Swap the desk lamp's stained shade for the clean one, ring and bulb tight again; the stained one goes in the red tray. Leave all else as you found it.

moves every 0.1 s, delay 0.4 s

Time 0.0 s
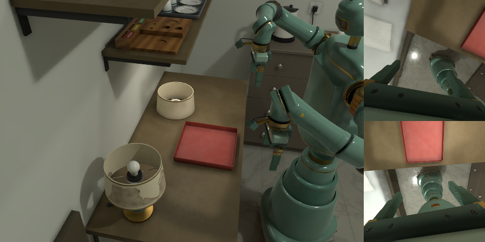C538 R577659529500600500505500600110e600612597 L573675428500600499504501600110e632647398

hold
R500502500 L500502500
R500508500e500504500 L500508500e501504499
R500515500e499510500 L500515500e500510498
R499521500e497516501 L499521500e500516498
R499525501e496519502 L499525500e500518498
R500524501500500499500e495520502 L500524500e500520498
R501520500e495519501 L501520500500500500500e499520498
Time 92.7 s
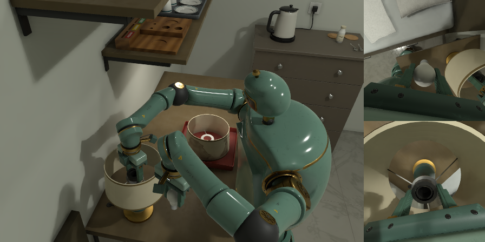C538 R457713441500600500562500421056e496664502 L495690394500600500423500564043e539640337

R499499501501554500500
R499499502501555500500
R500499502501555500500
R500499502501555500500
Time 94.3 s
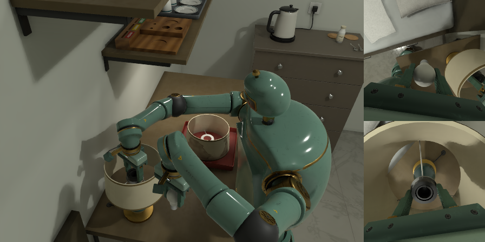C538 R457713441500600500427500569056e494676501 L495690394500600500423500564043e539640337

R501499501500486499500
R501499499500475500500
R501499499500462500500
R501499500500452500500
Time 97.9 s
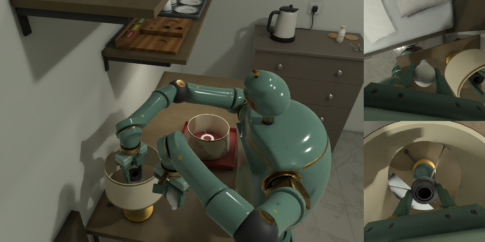C538 R457713441500600500572500569056e497660502 L495690394500600500423500564043e539640337

R500499500500555500500
R500499500500555500500
R500499500501554500500
R499499500501554500500
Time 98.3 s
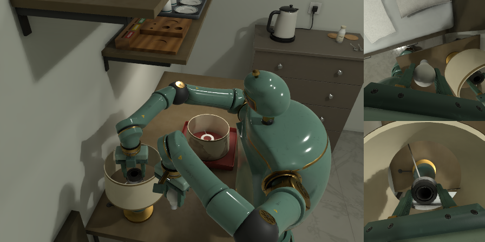C538 R457713441500600500600500492056e496662502 L495690394500600500423500564043e539640337

R499499500500555500500e498508499
R499499501500555501500
R499499501501555501500
R499499501501555500500
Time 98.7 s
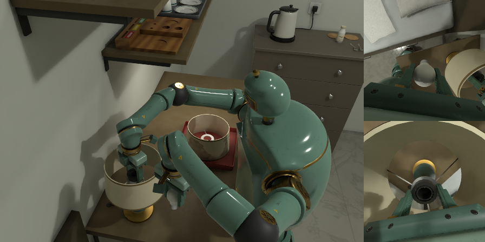C538 R457714441500600500562500421056e496664502 L495690394500600500423500564043e539640337

R499499501501555500500
R499499502501554500500
R499499502501554500500
R499499502501555500500e499509498
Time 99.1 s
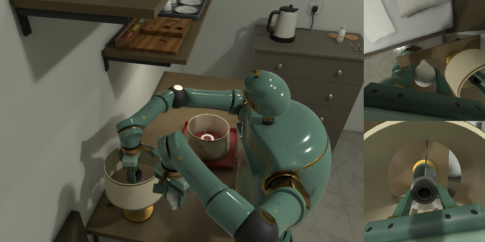C538 R457714441500600499483499402056e495667502 L495690394500600500423500564043e539640337

R499499502501555500500
R500499502501555499500
R500499502501554499500
R500498502500552499500
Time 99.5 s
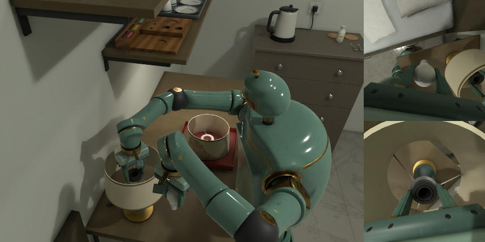C538 R457714441500600499415499447056e495670502 L495690394500600500423500564043e539640337

R501498502500543499500
R501498502500531500500
R501498502500517500500
hold
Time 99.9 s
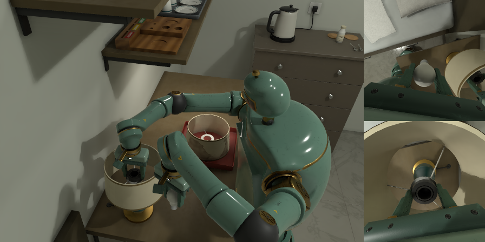C538 R457714441500600500404500527056e494673501 L495690394500600500423500564043e539640337

hold
R501498502500498499511
R501498502500496499500
R501499501500487500500
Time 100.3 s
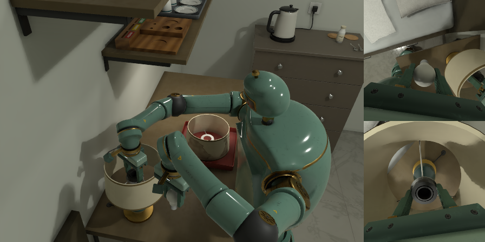C538 R457714441500600500428500569056e494675501 L495690394500600500423500564043e539640337

R501500500500475500500
R501500500500462500500
R500499500500451500500
R500499500500447500500e501495500
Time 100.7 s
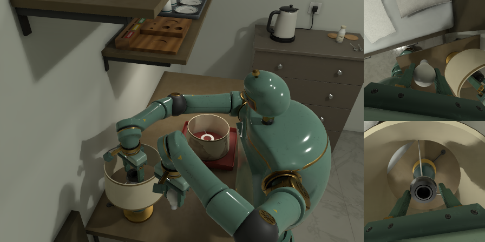C538 R457714442500600500426500568067e494675501 L495690394500600500423500564043e539640338

R501500500499446500500
R501500500499446500500
R501499501500446500500
R501499501500447500500
